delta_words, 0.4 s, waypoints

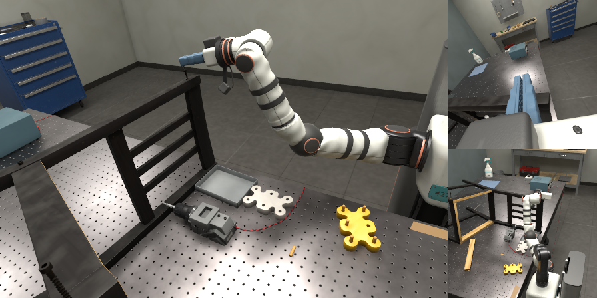R -129 246 797, -90 20 40, 41 5 91, 3. Camera 627, -5 56 82, 100 10 0

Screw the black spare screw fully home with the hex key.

R left 4 down 4 near 3 tipaway 3 cw 23 tipright 3 close 3
